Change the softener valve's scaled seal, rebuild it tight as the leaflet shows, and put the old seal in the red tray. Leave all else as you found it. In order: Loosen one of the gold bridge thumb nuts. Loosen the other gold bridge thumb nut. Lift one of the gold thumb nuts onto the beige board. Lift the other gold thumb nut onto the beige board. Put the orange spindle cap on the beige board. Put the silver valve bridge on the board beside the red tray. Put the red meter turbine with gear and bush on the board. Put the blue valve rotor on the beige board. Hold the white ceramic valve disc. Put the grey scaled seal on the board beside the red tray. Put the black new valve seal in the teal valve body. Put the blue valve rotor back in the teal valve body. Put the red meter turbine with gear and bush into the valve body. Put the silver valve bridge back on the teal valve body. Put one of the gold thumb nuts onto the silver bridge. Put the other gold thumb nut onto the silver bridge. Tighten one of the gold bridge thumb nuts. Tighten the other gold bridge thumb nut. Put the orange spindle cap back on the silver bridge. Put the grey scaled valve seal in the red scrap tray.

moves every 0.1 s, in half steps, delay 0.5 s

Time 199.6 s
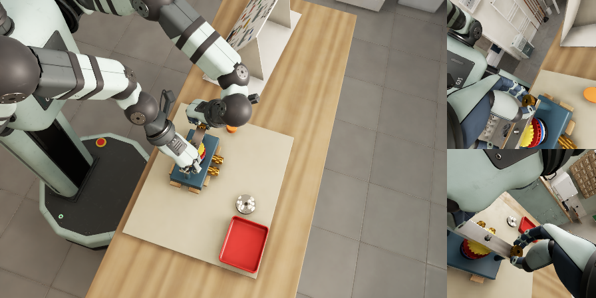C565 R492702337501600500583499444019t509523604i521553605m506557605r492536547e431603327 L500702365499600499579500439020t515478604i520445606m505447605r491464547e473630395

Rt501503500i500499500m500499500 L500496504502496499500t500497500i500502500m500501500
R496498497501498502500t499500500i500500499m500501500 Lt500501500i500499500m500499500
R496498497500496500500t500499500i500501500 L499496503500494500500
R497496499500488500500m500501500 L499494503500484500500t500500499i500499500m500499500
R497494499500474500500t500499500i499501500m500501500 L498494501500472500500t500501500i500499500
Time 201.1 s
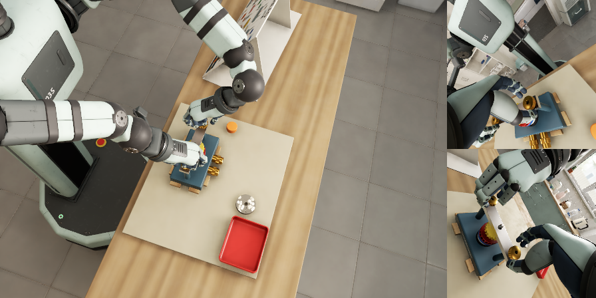C565 R492701336500600500598500522037t511515604i520564605m505564605r492534553e424605301 L500701366500600500599500517037t514486604i520436605m505436605r491465552e478625412

L498498501
Rt500502500i500498500m500498500 Lt500498500i500501500m500501500
R498498501t500505500i500494500m500495500 L498500501499502498500t500495500i500505500m500504500
R498498501500502500500m500495500 L498500501499504498500
R498498501500504500500t500504500i500494500m500495500 L498498501500504500500t500495500i500505500m500504500
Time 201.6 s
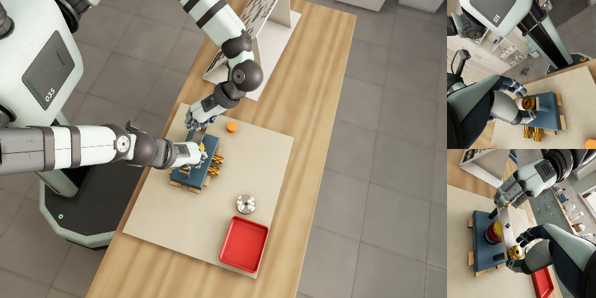C565 R492702336500600500593500537037t512515604i520564606m505564605r492534555e424607296 L500702366500600500595500533036t513485604i520436605m505436605r491466555e478623416

Rt500504500i500494500m500495500 Lt500496500i500504500m500504500
R498498501500502500500t500504500i500494500m500495500 L498500501500502500500t500496500i500505500m500504500
R498498501500502500500t500499500i500494500m500495500 L497500502500504500500t499501500i500505500m500504500
R498500501500504500500t500503499i500498499m500498499 L496500500500504500500i500499500m500504500
Rt501510498i499496498m500496498r500500499 Lt500499500i500501500m500500501
R496500500500502500500t502518496i498494498m500494497r500500497 L498498501500502500500t501491498i499503499m500501499
